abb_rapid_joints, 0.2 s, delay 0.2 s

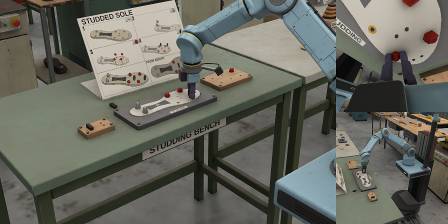R joints 11 52 35 82 -51 66 -51, 654 94 917, 0 0 -100, 91 -41 0, 16. Torso joints 528. Base. Camera -480 1065 1608, 71 -54 -45, -62 -79 -3
MoveAbsJ [10.5,52.5,34.8,81.6,-51.2,66.1,-51.2], vmax, fine, tool0;
g_MoveTo 15.5;
Set_torso [528.2];
Set_base [0.0,0.0,0.0];

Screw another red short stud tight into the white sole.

MoveAbsJ [4.3,50.9,24.4,79.7,-40.7,63.9,-6.9], vmax, fine, tool0;
g_MoveTo 0.0;
Set_base [0.0,0.1,0.0];
